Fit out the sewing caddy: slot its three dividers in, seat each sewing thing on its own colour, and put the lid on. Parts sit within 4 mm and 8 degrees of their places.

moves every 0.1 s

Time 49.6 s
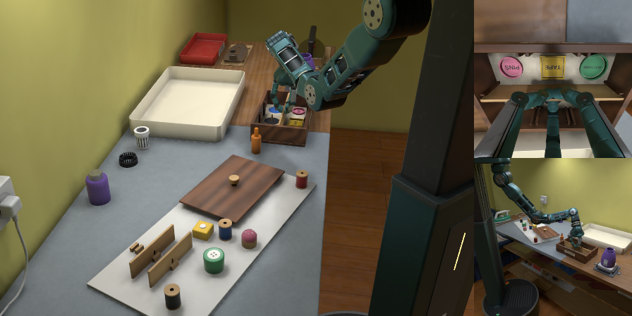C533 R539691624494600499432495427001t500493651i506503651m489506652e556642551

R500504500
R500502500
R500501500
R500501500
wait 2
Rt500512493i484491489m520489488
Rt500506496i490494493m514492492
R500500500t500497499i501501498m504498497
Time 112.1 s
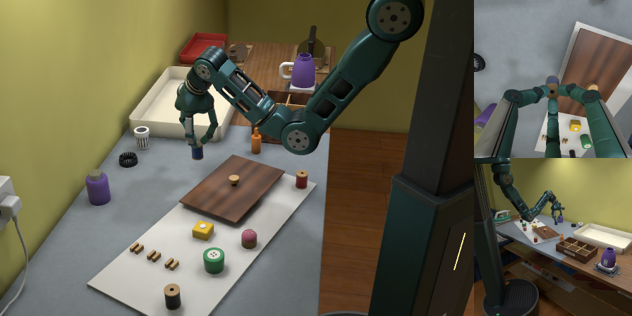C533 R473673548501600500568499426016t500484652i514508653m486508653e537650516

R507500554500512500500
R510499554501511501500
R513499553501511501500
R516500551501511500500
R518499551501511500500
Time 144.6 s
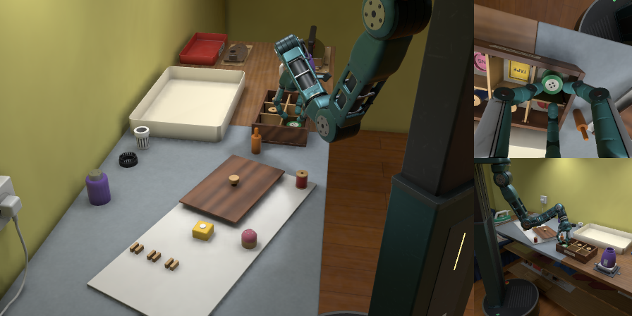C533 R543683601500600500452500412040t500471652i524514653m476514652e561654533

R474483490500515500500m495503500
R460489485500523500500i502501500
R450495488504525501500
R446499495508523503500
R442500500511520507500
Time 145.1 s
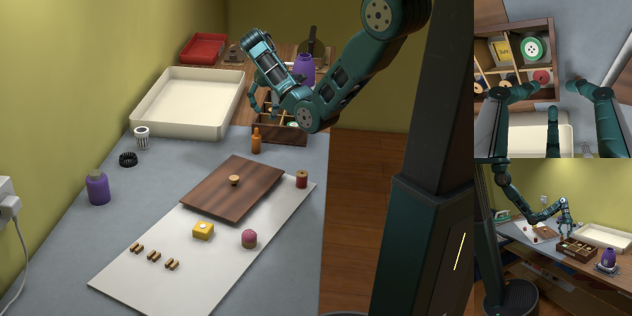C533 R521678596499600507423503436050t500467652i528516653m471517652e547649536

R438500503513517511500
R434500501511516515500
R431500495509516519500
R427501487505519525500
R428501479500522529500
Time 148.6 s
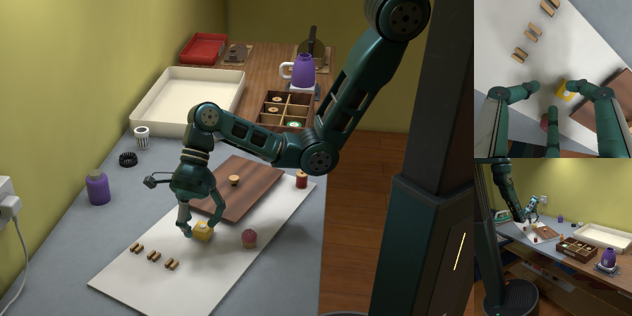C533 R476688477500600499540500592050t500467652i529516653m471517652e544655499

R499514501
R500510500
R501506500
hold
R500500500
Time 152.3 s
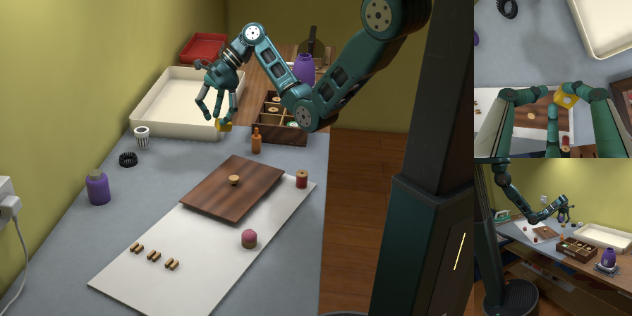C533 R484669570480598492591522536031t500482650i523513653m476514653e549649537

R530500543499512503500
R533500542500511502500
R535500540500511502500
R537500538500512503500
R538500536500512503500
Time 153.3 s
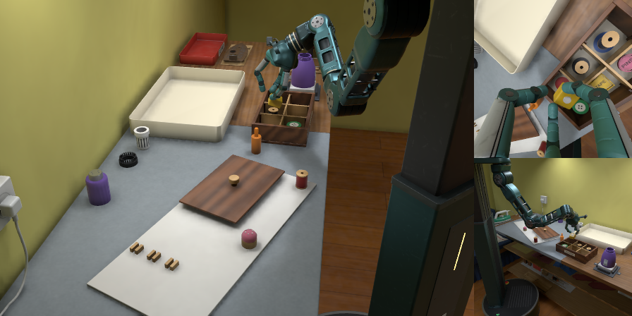C533 R526669613466594502594534493031t500482650i523513653m476514653e571646550

R544503522501511503500
R540507518501509502500
R528512512500506501500
R515514507500504500500
R506510502
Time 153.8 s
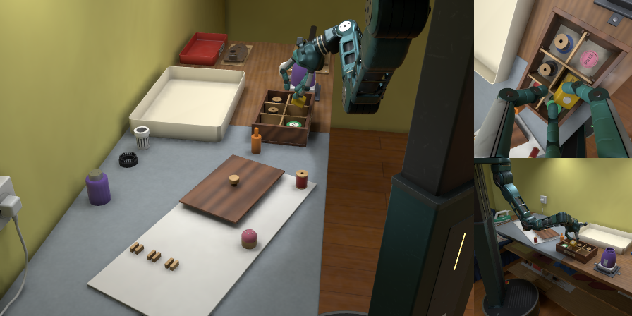C533 R544673622463593507590538480031t500482650i523513653m476514653e579646551

hold
R499500500501500500500
hold
hold
hold
hold
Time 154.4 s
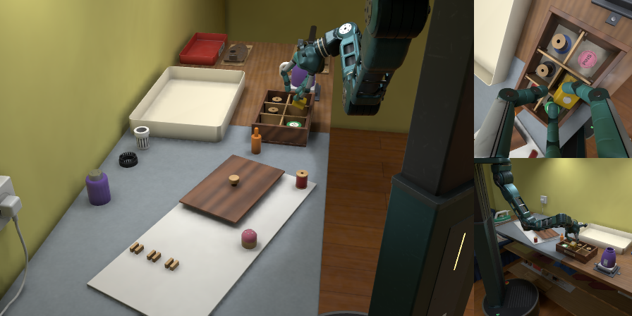C533 R544675622463593509590538480031t500482650i523513653m476514653e579646550

R500500499
R500503499504499500500
R500507498507499500500
R500512498506499500500
R500515499
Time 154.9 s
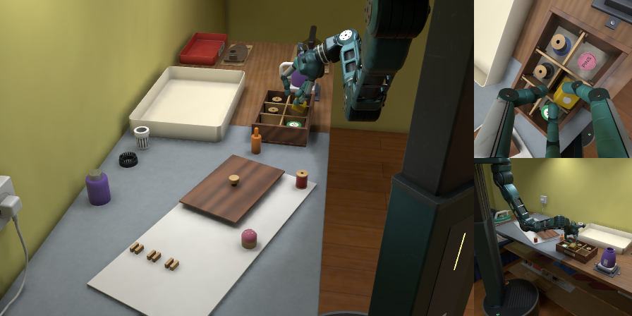C533 R544678622463592515591539484031t500482650i523513653m476514653e579649547

R499517500
R499517500
R500515500
R500512500
R500509499
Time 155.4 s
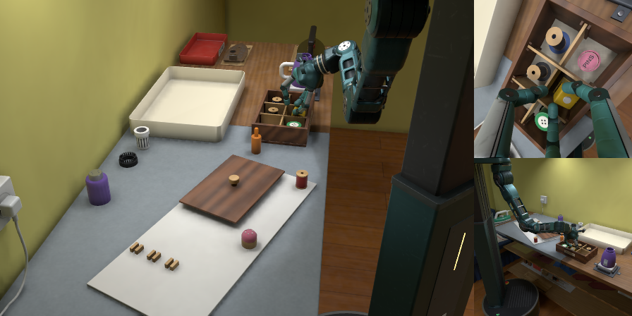C533 R544686622463592515591539484031t500482650i523513653m476514653e579650545

R500505499
R500502498
R499501498
R500502501497500501500
R501503503494500502500
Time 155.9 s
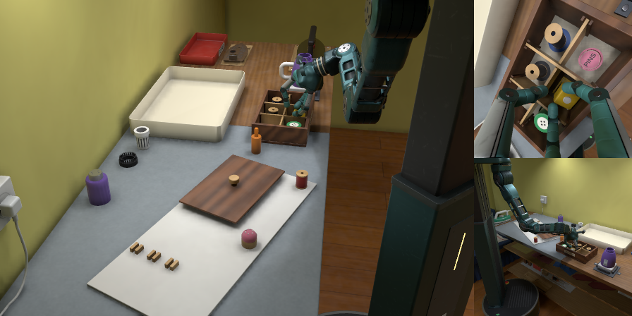C533 R544688622462592512590540483031t500482650i523513653m476514653e579650545

R501503504494500501500
R501502503496500501500
hold
R500500500
hold
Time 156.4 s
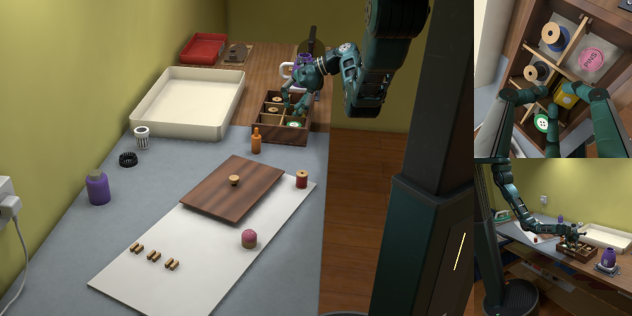C533 R544689623461592508590540481031t500482650i523513653m476514653e580647549

hold
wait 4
Ri488493495
Rt500496501i492496497m508495497
Rt500492502i499499499m502499499
Rt500490503i502501500m499500500
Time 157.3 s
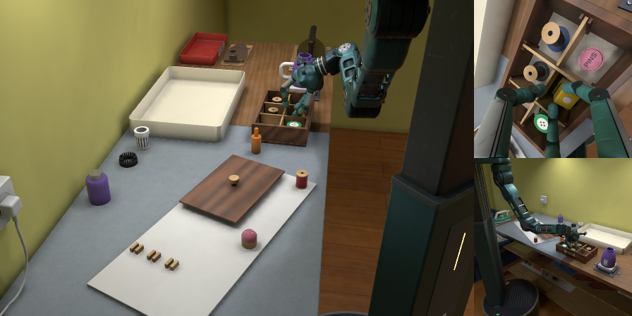C533 R544689623461592508590540481035t500476651i523513653m476514653e580648549

Ri503501500
Rm499501500
hold
hold
R500495500
R500490500
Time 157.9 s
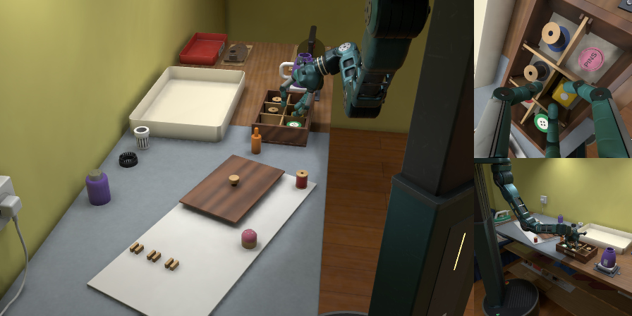C533 R544689623461592508590540481041t500472653i525514652m475514653e580648549

R500487500
R500488500499500500500
R500492500
hold
hold
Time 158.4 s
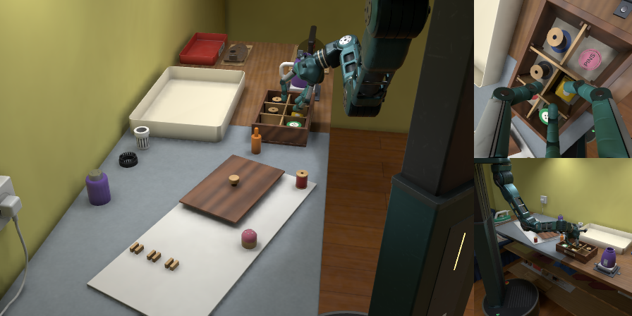C533 R544684623461592507590540480041t500472653i525515652m475515653e580647550

hold
R499492502t500499500
R497485506t500493500i505503500m495503500
R492488516500501500500t500492500i507504500m493504500
R487498524
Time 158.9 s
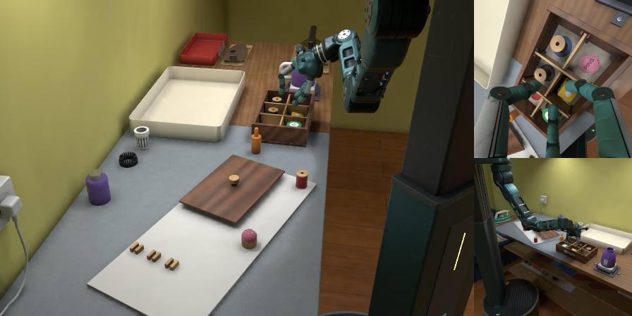C533 R543680626461592508590540480051t500466653i529517653m471517653e579645553

R489508520t500497500
R495515511501500500500
R499514503
R500509500
R500508499
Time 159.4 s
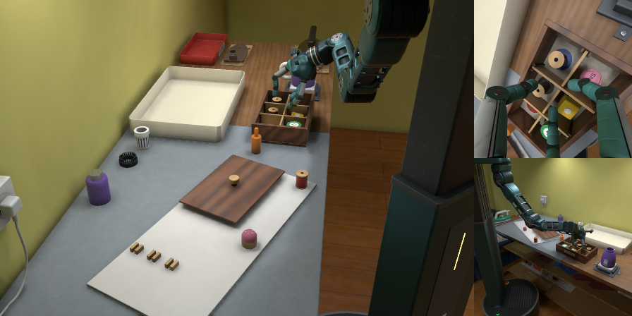C533 R540685632461592508589540480057t500463653i532519653m468518653e578641557

R500508500
R500508500
R500508500
R500508500
R500507500
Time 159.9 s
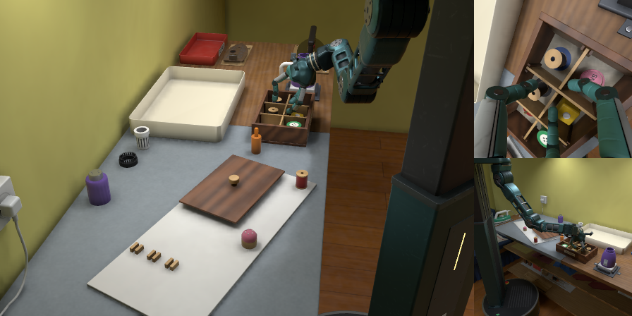C533 R540690632461592508589540480057t500463653i532519653m468518653e578641557

R501504500
R502502500
R503500499
R503498499
R502492499
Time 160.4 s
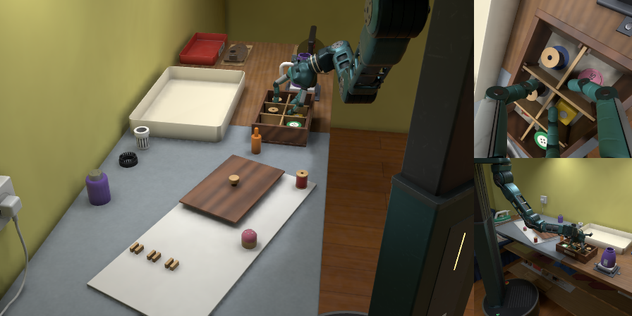C533 R541691631461592508589540480057t500463653i532519653m468518653e578641557

R501485500
R500484500
R500486500
R500492500
R500497500
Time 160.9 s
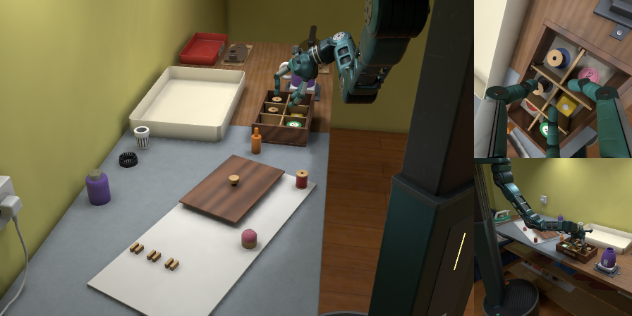C533 R541684631461592508590540480057t500463653i532519653m468518653e578641557

hold
hold
R496491498t500505500i496497500m504497500
R491482495500498501500t500504499i495497499m505497499
R479482486500495501500t500502500i498499500m502499500
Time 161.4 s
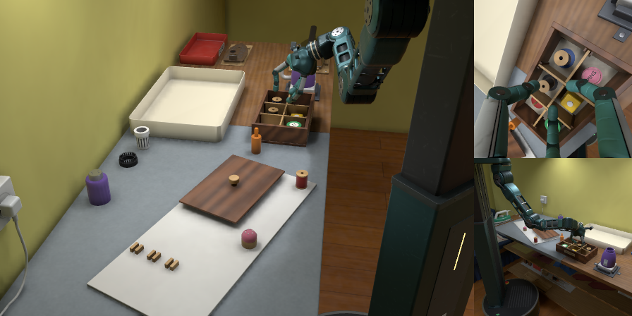C533 R538679630460591508590541482049t500467652i529516652m472516652e578642557

R466488477500493501500t500502500i499499500m502499500
R460494472500491501500t500505499i495497499m505497499
R459497469500490501500t500501500i498499500m502499500
R460498467500490502500i500500501m499500500
R462499465500490502500i502501501
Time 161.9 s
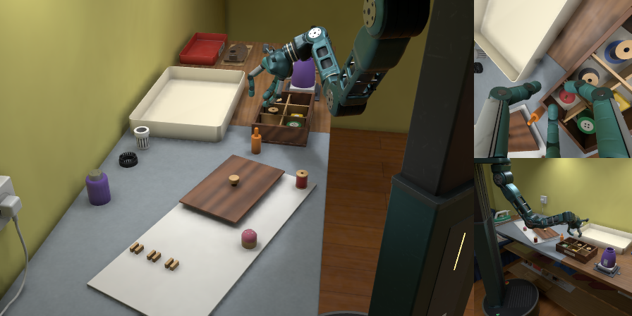C533 R517676613458591501591542498046t500468652i527516653m473515652e570646550

R464500463500490502500
R465500461499490502500
R467500460499490501500
R469500459500489501500
R472500457500489502500
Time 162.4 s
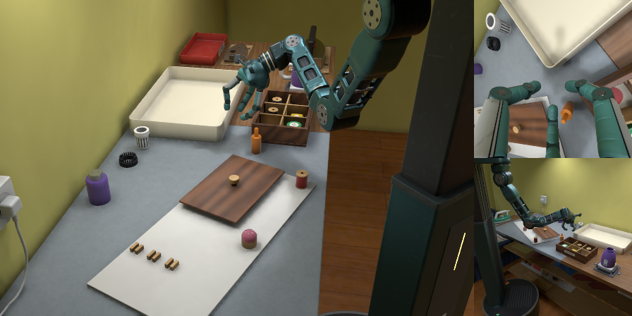C533 R500676593457590493589544514047t500468652i528516653m472516652e563651540

R474500456499489502500
R476500455499489502500
R478500454499489502500
R481500452499489502500
R484500451499489502500
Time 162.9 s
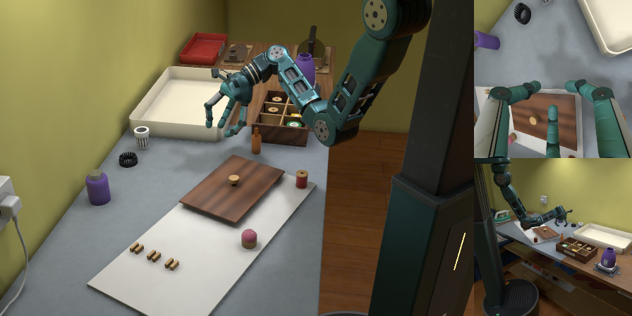C533 R487676565456588483582547533047t500468652i528516653m472516652e560655529

R486500450499489501500
R489500450499488501500
R492500449499488502500
R494500449499488502500
R498500449499488502500
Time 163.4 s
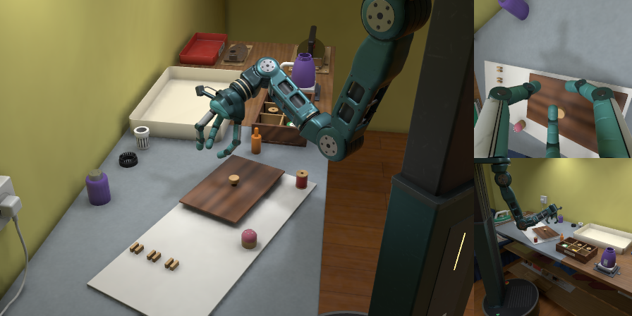C533 R482676536459587472572549549047t500468652i528516653m472516652e561658518

R501500449499487501500
R504500449498487501500
R506499449498487502500
R510500450498487502500
R514500451498487501500
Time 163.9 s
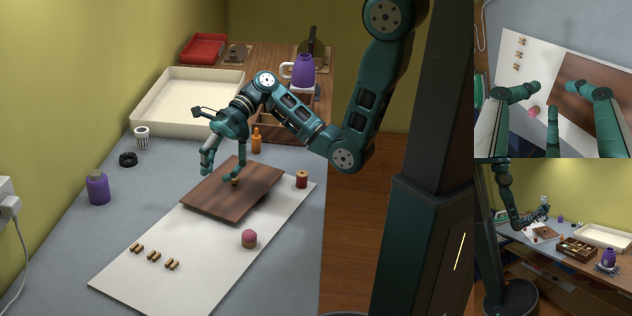C533 R486676508465585461556552564047t500468652i528516653m472516652e566661509

R517500452498486501500
R520500453498486501500
R523502455498486501500
R525505457498486501500
R526510462498486501500
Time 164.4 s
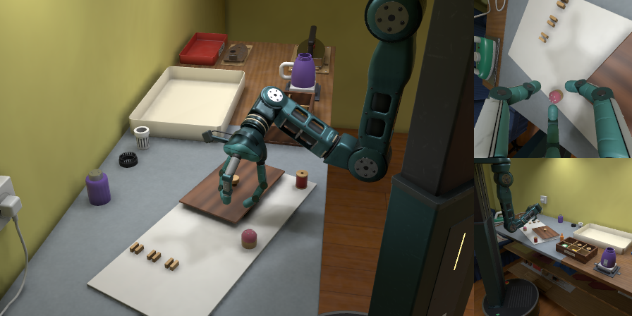C533 R499677483475584451537555575047t500468652i528516653m472516652e576662502

R525516468498488501500
R517520480498492500500
R508520491499496500500
R503512497
hold
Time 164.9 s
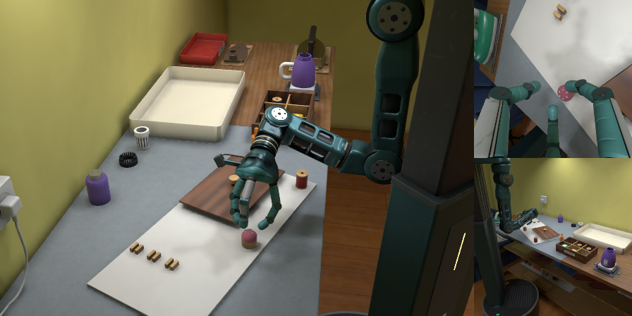C533 R505686475480583448528556578047t500468652i528516653m472516652e584662500

hold
R500500500
R500501500
R500507500500500499500
R500513500
R500513500
R500511500
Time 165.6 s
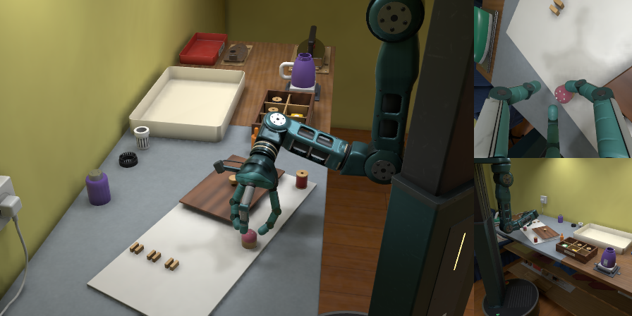C533 R505690475481583448529556578047t500468652i528516653m472516652e584662499

R500506500
R500502500
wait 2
R500500500t500503500i497498500m502499500
R500501500t500508500i492495500m507496500
Rt500512500i489494500m510494500
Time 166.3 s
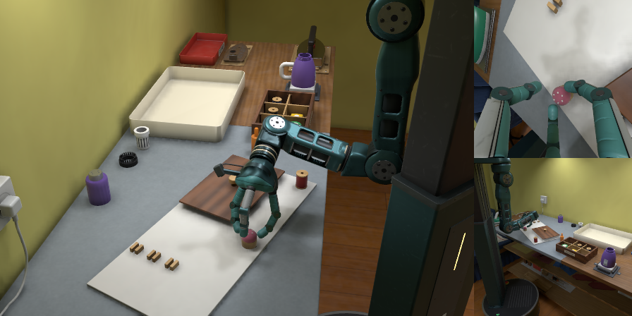C533 R505692475480583448529556578041t500471652i525514653m474515652e584661499

Rt500503500i498499499m502499500
Rt500504498i494497497m505497498
Rt500505497i490494495m509495495
Rt500507497i488493495m511494495
R500498500
